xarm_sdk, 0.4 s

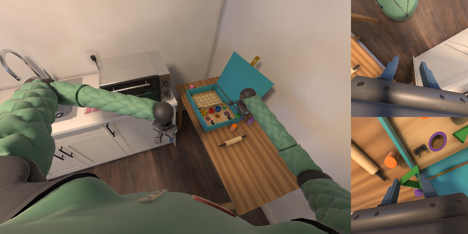R 785 -345 119, 3 -17 -99, 98 20 -1, 46. L 442 120 263, 0 0 -100, 30 96 0, 50. Base. Camera 136 13 871, 59 11 -80, 18 -98 0
right.set_servo_cartesian([785.2, -344.9, 119.5, -179.6, 9.8, 101.6])
right.set_gripper_position(359)
left.set_servo_cartesian([442.0, 120.0, 262.9, -179.9, 0.0, 162.7])
left.set_gripper_position(386)
base.move(0.0, 0.0, 0.0)

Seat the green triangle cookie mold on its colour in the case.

right.set_servo_cartesian([881.3, -285.1, 115.6, -179.9, 10.2, 92.4])
right.set_gripper_position(283)
left.set_servo_cartesian([442.3, 121.0, 262.6, -179.9, 0.0, 162.7])
